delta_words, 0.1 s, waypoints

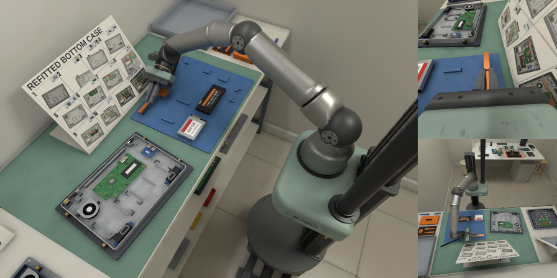R -224 851 790, -38 53 -75, -89 2 46, 7. Base. Camera 891, 1 82 58, 100 -1 0

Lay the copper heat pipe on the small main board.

R left 27 up 33 near 73 tipaway 0 close 7 B500500500
